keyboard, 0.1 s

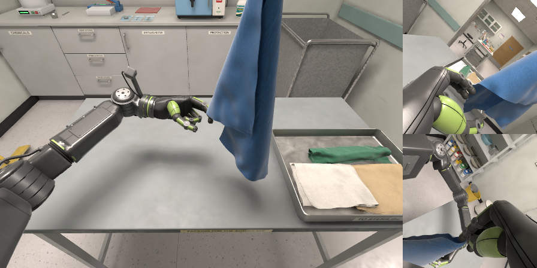R 79 -24 316, -8 99 14, -90 -1 -43, 0, tips 15 56 119, 24 47 125, 5 38 120, -10 43 56, -22 42 51. L 0 328 380, 68 14 -72, -73 1 -68, 41, tips 15 -19 124, 23 -74 125, 7 -75 125, -10 -40 66, -22 -39 59. Base. Head 0 44. Camera 1343, 0 70 72, 100 0 0

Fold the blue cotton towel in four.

L> d6 s3 e1
